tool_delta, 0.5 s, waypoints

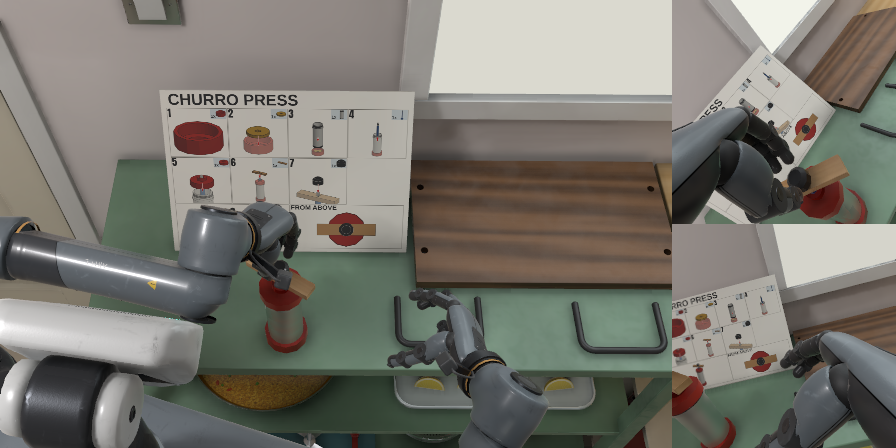R 110 1021 492, -70 65 29, 39 1 92, 88, tips 17 -5 123, 28 99 125, 6 99 125, -13 40 66. L -82 973 579, 0 100 -1, -41 -1 -91, 26, tips 17 -26 124, 25 -68 125, 6 -68 124, -13 -40 66. Base. Camera 1223, 0 84 55, 100 0 0

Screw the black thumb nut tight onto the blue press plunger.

R500500500500500500501t500501500m500500500r500500499 L501500500501499455499t500500500i500501500m500501500r500500500 B500500500
